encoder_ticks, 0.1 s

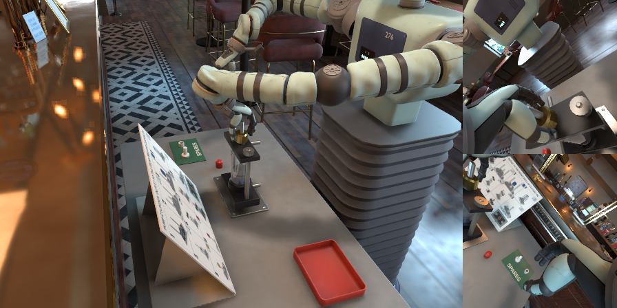R joints 52 83 -56 124 75 -67 72, 449 -278 263, 0 0 -100, 99 17 0, 38, tips 13 14 105, 20 65 105, 6 65 106. L joints 82 9 -63 33 154 -132 -70, 479 -1 225, 0 0 -100, 94 35 0, 45, tips 12 -11 105, 20 -68 106, 6 -68 106. Torso joints 352. Base. Camera 783 818 750, -26 -78 -56, -95 31 1
2640,2995,1416,3462,2903,1282,2871,38,13,14,105,20,65,105,6,65,106,2979,2145,1337,2424,3804,542,1255,45,12,-11,105,20,-68,106,6,-68,106,352,0,0,2048

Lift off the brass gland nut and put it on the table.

2638,2997,1417,3461,2903,1284,2869,39,13,13,105,20,66,105,6,65,106,2980,2144,1336,2423,3803,542,1256,38,12,-15,105,20,-64,106,6,-63,106,352,0,0,2048
